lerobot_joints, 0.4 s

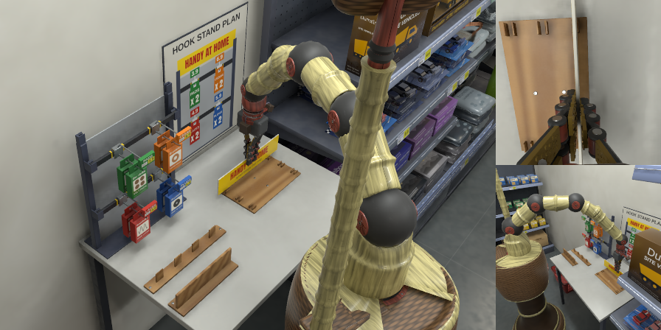R joints 11 53 27 57 0 43 -119, 742 -139 85, 0 0 -100, 95 31 0, 3. Torso joints 316. Camera -554 788 1447, 61 -44 -66, -54 -84 6
{"j1.pos": 11.2, "j2.pos": 52.7, "j3.pos": 27.3, "j4.pos": 57.0, "j5.pos": 0.1, "j6.pos": 42.7, "j7.pos": -119.4, "grip.pos": 2, "t1.pos": 316.3}

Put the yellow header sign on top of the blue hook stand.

{"j1.pos": 11.1, "j2.pos": 52.6, "j3.pos": 27.2, "j4.pos": 57.1, "j5.pos": 0.1, "j6.pos": 42.9, "j7.pos": -119.3, "grip.pos": 0, "t1.pos": 358.6}
